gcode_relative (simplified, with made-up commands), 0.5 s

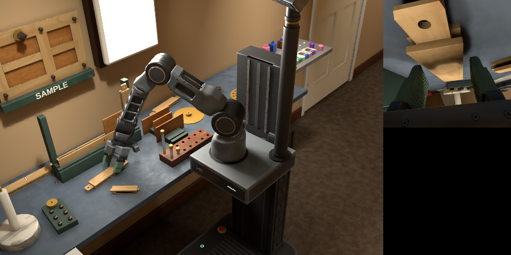R 384 -378 854, 56 7 -83, -12 99 0, 60. Base. Camera 1063 882 1964, -56 -61 -56, -71 70 -5

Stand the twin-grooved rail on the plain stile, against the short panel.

G91 G1 X6.5 Y0.3 Z-9.5 A0.0 B-0.2 C0.0 S19.8
